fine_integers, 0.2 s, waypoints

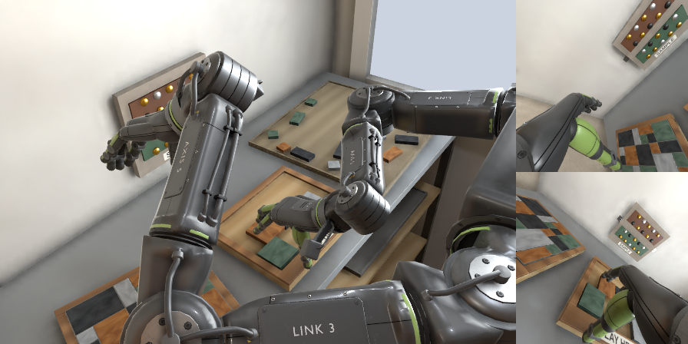R 382 102 58, 22 -1 -98, 97 -5 22, 96, tips 15 -12 123, 24 106 124, 6 106 125, -10 40 66, -22 39 60. L 513 260 274, 14 30 -94, -99 0 -15, 96, tips 15 12 123, 21 -106 124, 4 -106 125, -13 -107 122, -28 -104 102. Base. Camera 45 570 701, 50 -60 -63, -80 -60 -5
38180,10215,5790,21610,20454,2251,9600,1493,-1193,12306,2361,10556,12437,632,10585,12500,-979,3995,6641,-2168,3887,5987,51320,26023,27437,-20181,19679,1552,9600,1505,1199,12308,2108,-10565,12424,399,-10618,12530,-1253,-10691,12154,-2813,-10436,10222,0,0,0

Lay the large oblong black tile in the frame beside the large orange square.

38408,9127,6503,21597,20526,2218,7448,1495,386,12400,2359,9215,12512,629,9287,12500,-966,3999,6574,-2132,3941,5968,51322,26008,27441,-20179,19679,1554,9600,1505,1200,12308,2108,-10565,12424,399,-10618,12530,-1253,-10691,12154,-2813,-10436,10222,7,15,2
